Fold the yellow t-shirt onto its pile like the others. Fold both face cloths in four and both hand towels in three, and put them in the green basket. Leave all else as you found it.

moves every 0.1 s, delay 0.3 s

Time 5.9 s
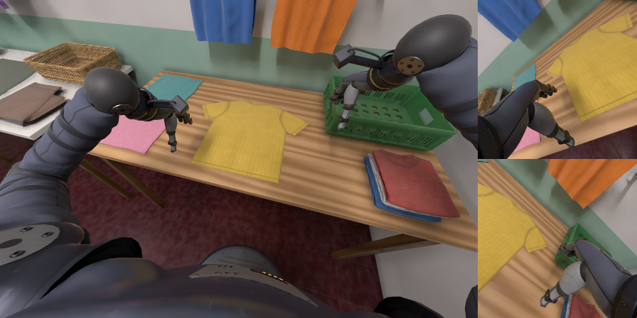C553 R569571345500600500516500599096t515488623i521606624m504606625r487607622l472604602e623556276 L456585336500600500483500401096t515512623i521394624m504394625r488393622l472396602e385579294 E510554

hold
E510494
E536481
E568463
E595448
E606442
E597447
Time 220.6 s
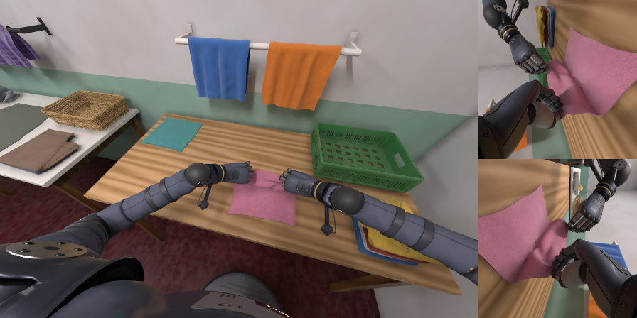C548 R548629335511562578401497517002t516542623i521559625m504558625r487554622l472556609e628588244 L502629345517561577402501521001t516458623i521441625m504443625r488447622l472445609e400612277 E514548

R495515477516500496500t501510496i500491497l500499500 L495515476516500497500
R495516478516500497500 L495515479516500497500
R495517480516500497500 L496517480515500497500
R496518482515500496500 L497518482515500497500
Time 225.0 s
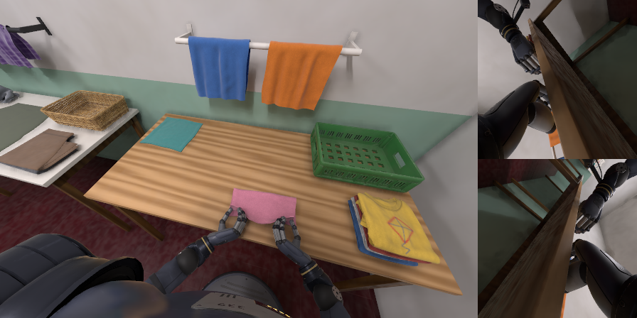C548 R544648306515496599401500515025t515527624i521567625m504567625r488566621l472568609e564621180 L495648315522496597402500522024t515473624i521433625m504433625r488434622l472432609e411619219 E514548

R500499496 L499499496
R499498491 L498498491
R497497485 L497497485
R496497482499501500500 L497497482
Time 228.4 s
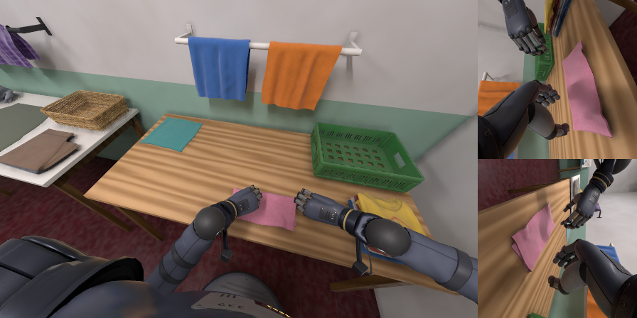C548 R560626316510571569401497517028t515526624i521568625m504568625r487568622l472570609e636572230 L505632320489580559404507472057t515489624i521417626m504417625r487416622l472414609e437633242 E514548

R507498515490500503500 L510499505488490497500t500501500i500500501m500499500r500499500l500499500e517500523
R507498516489500503500 L510500505490489495500t500504500i500496500m500496500r500496500l501499500e514499519
R507499517489500504500 L511501505491489494500t500501500i500499500m500499500r500499500l500499500e510499515
R508499518489500504500 L511504505492488494500t500503500i500497500m500497500r500497500l500497499e509498513
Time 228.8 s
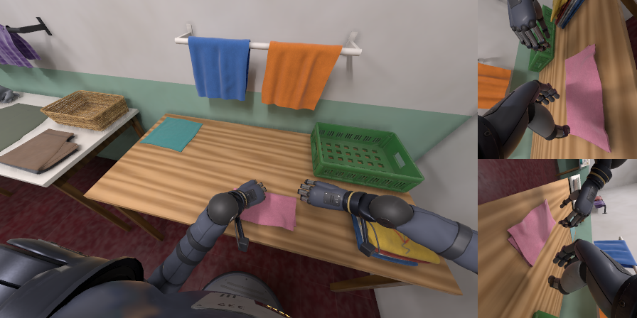C548 R564625323507581559402496517028t515526624i521568625m504568625r487568622l472570609e636568237 L509632322484590542410504457064t515493624i521413625m504413625r487413622l472411609e445634253 E514548

R508498518489500504500 L512506504492488494500t500501500i500499500m500499500r500499500l500498499e507498511
R507498519489499504500 L512508504492488494500t500503500i500497500m500497500r500497500l500497499e506499509
R507499521489499504500 L511510504492488494500t500501500i500499500m500499500r500499500l500498499e505499508
R506499523490500505500 L510512504492488494500t500503500i500497500m500497500r500497500l499495498e503499507
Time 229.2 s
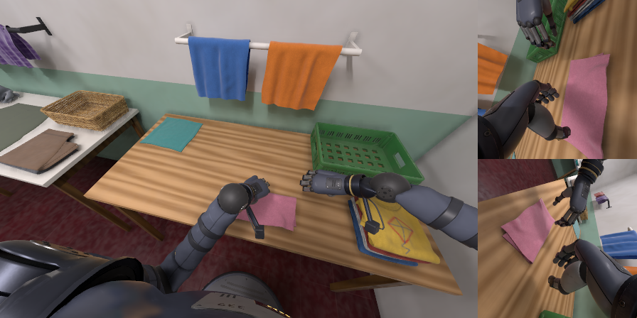C548 R567625330503590544402494517028t515526624i521568625m504568625r487568622l472570609e634568245 L514634324486596526420504440069t515495624i521411625m504411625r487410622l473409609e449633259 E514548

R506499524490500504500 L509513504492488494500t500501500i500499500m500499500r500499500l500498499e501499506
R506501526489500504500 L508517503493488494500t500503500i500498500m500498500r500498500l500498499e497499504
R506502530488500505500 L506522502494489494500e492500502
R505504528490500505500 L503522501495492494500e488500502
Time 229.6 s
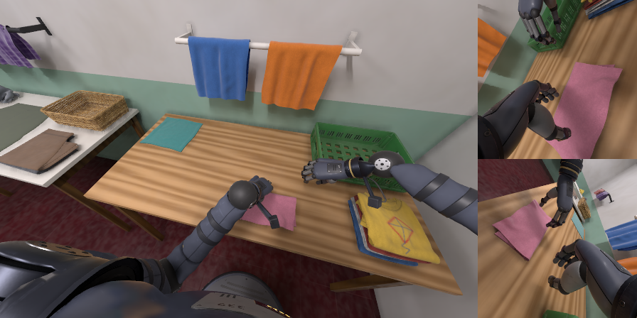C548 R569625339496596529402491518028t515526624i521568625m504568625r487568622l472570609e630570256 L519639325492599511433503426074t515498624i521408625m504408625r487408622l472406607e451632263 E514548

R503506522493501504500 L501520501497495496500e485500505
R502504513496501502500 L500513500498498498500e488499505
R501501504 L500505500e494499502
R501500500 Le498500500
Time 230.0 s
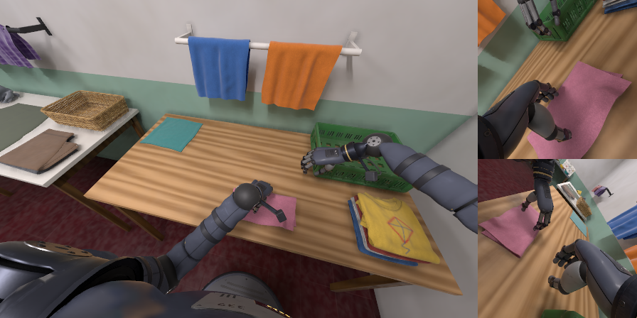C548 R571627350489599512403487519028t515526624i521568625m504568625r487568622l472570609e621573269 L522648325499600502444501417078t515500624i521407625m504407625r487406622l473405607e446632264 E514548

hold
hold
hold
L500501500
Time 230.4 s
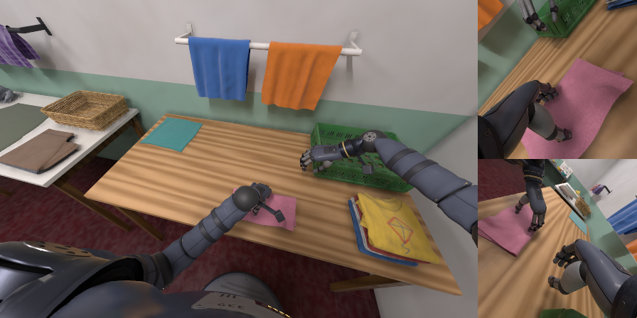C548 R572628353488599510403486520028t515526624i521568625m504568625r487568622l472570609e620573271 L522650326501600501445501416078t515500624i521407625m504407625r487406622l473405607e445632265 E514548

Lt501499500m500499501
hold
L500501500
Lm501499500
L500502500500501500500
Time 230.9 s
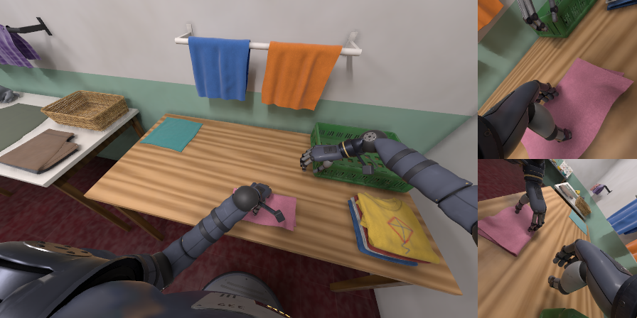C548 R572628353488599510403486520028t515526624i521568625m504568625r487568622l472570609e620573271 L522651326500600501445501416078t515500624i521407625m504407626r487406622l473405607e445632265 E514548

L500502501500504500500
L501501503500507500500
L501501504500510500500
L501501505500512500500
L501501505500513500500
L501502505500513500500t499499500m500500499
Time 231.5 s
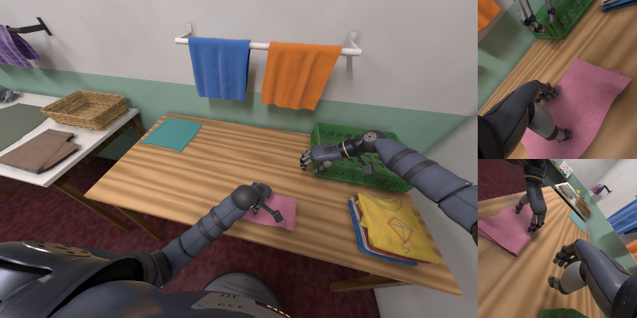C548 R572628353488599510403486520028t515526624i521568625m504568625r487568622l472570609e620573271 L522651326501600501439501421078t516500624i521407625m505406626r487406622l473405607e443631268 E514548

L501502505500512500500m499500499
L501501505500512500500t498500500
L501501505500513500500
L501502505500513499500
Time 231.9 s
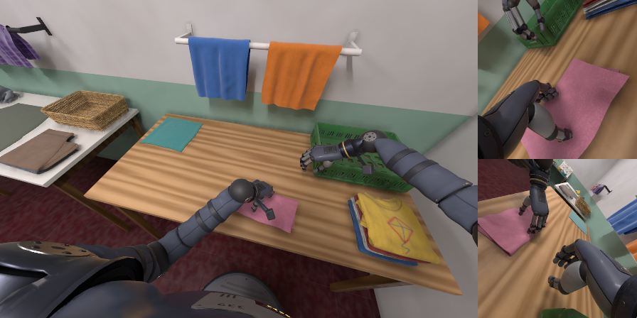C548 R572628353488599510403486520028t515526624i521568625m504568625r487568622l472570609e620573271 L523651328501600501425501434078t516500624i521407625m504407625r487406622l473405607e440629274 E514548

L501502505499512499500t498499500m500499501
L500502504499512500500
L501502505500512500500
L501502505500513500500
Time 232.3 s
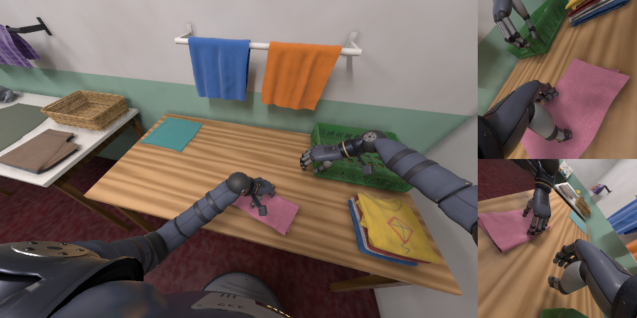C548 R572628353488599510403486520028t515526624i521568625m504568625r487568622l472570609e620573271 L524651330501600501414502449078t516500624i521407625m504407625r487406622l473405607e437627280 E514548

L501502505500513500500
L501502505500513500500m501498500
L501502504500512500500i500499500
L501502504500512500500
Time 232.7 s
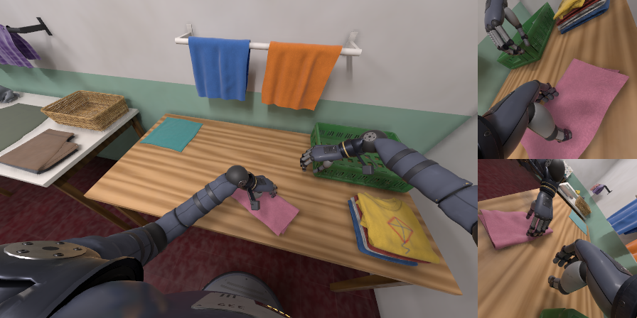C548 R572628353488599510403486520028t515526624i521568625m504568625r487568622l472570609e620573271 L524651332501600501406501466078t515500624i521407625m504407625r487406622l473405607e436624286 E514548

L501502504500513500500
L501502505500513500500m500499500
L501502505500513500500
L501502505499512500500
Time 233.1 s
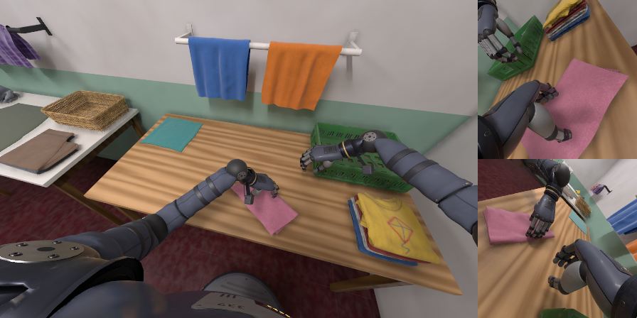C548 R572628353488599510403486520028t515526624i521568625m504568625r487568622l472570609e620573271 L524651334501600501401501484078t515500624i521406625m504406625r487406622l473405607e436621291 E514548

L502502504499512500500t498499500i501500500
L502502504500513500500
L501502504500513500500i500501500
L501502505500513500500i500501500
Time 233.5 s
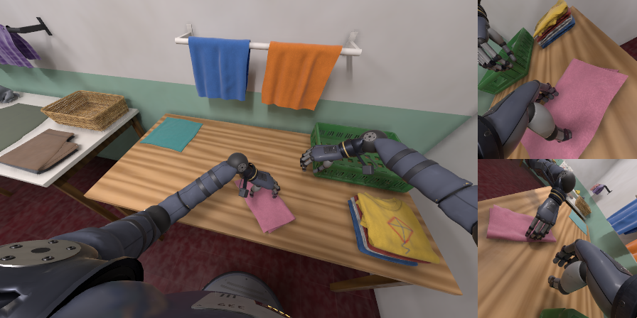C548 R572628353488599510403486520028t515526624i521568625m504568625r487568622l472570609e620573271 L525651336501600500400501503078t515500624i521406625m504406625r487406622l473405607e437618296 E514548

L502502505500513500500
L501502504500512500500m499499500
L501502504500512500500
L501502504500513500500t499500500
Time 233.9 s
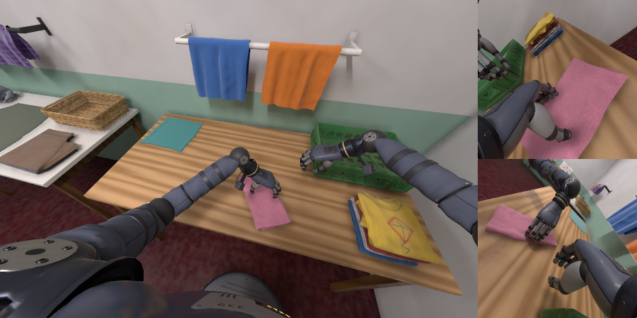C548 R572628353488599510403486520028t515526624i521568625m504568625r487568622l472570609e620573271 L526651338502600500402502522078t515499624i521406625m504406625r487406622l473405607e440615301 E514548

L502502505500513500500
L501502505500513500500
L501502504500513500500i500501500
L501502503500511501500
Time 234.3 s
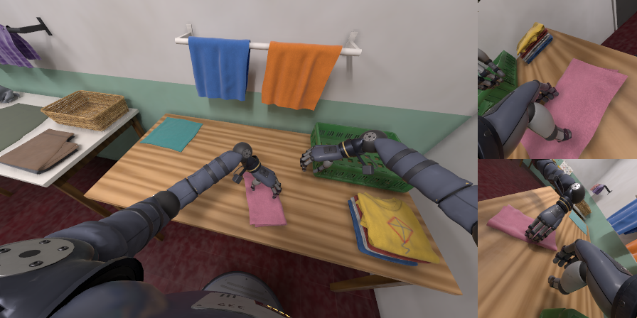C548 R572628353488599510403486520028t515526624i521568625m504568625r487568622l472570609e620573271 L526651340502600500408502540078t515499624i521406625m503406625r487406622l473405607e444611305 E514548

L501503503500508501500m501500500
L501502502500505500500
hold
hold
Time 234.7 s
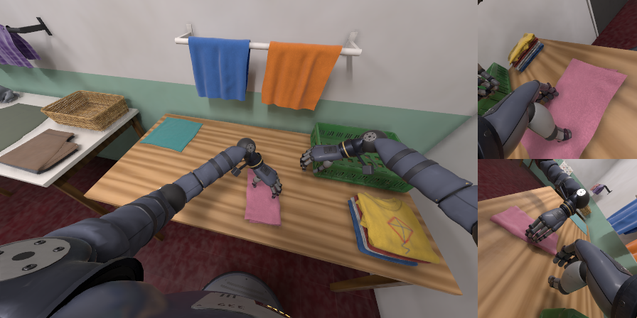C548 R572628353488599510403486520028t515526624i521568625m504568625r487568622l472570609e620573271 L526651342501600500416501555078t515499624i521407625m503406625r487406622l473405607e449608308 E514548

hold
L500494501500499500500t500498500i500502500m500501500r500503500l500503501
L500488503499498500500t500496500i500505500m500504500r500504500l500504502
L500486508500496500500t500495500i500503500m500502500r500506500l500505502
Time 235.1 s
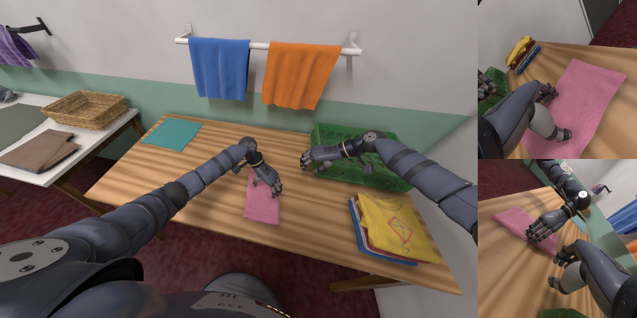C548 R572628353488599510403486520028t515526624i521568625m504568625r487568622l472570609e620573271 L527651342501600500418501557078t515499624i521407625m504406625r487406622l473405607e449608309 E514548

L500487512501493499500t501489500i500506500m500504500r500505500l500505501
L499492518501490499500t501483500i500509501m500505500r500505500l500505501
L499496524501488499500t500496500i500506500m500507500r500505500l500505500
L500498529502487498500t499498500i500505500m500510500r500505500l500505500
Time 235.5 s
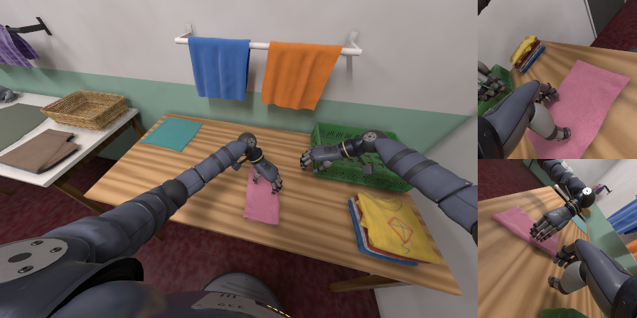C548 R572628353488599510403486520028t515526624i521568625m504568625r487568622l472570609e620573271 L527645345502600500414502551068t515493624i521411625m504409625r487412622l473411609e448606310 E514548

L500499531502488498500t499498500i500504500r500505500l500504500
L501500530502489498500t500497500i500505500r500505500l500505500
L502503528502489499500t500497500i500505500m500505500r500505500l500505500
L502509524502490500500t500497500i500505500m500505500r500505500l500505500
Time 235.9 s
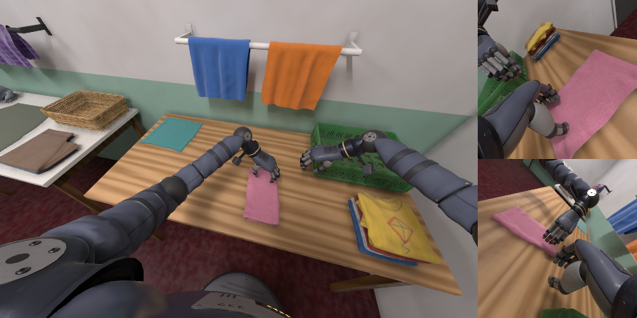C548 R572628353488599510403486520028t515526624i521568625m504568625r487568622l472570609e620573271 L526644358504600502406503534050t515485624i521420626m504420625r487418622l473418609e449604312 E514548

L501513520502491500500t500496500i500504500m500505500r500505500l500503500
L501514511m499500500l500502500
L500511503t501491499i500505499m500502500
L500506500t500498500i500502500m500501500r500505500l500505500
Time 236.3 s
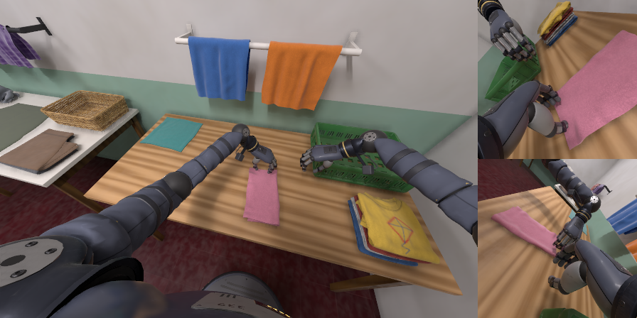C548 R572628353488599510403486520028t515526624i521568625m504568625r487568622l472570609e620573271 L527648369504600505402503520040t515481625i521426626m504426625r487425622l473423609e453602313 E514548

Lt500501500i500499500r500500499l500501500
Lt500504500r500499500l500499500
Lt500504500
L499502500
